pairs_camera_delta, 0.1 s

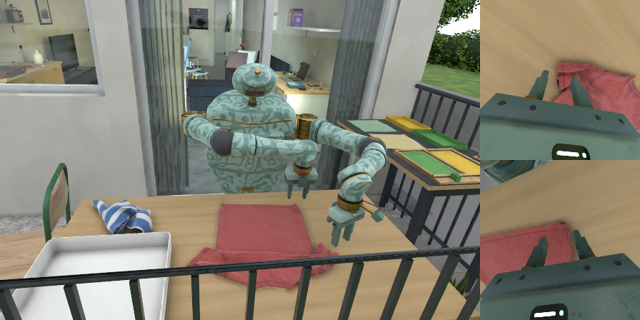R 222 138 1152, -5 82 57, 100 1 6, 49. L 311 243 907, -3 90 43, -85 20 -49, 44. Base. Camera 1461, 4 -90 -43

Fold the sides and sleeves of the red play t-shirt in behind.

R: position x=+3 y=+7 z=+5 rotation rx=-1.3 ry=+0.1 rz=-0.2 | L: position x=-16 y=+7 z=+15 rotation rx=+0.3 ry=-6.2 rz=-2.9
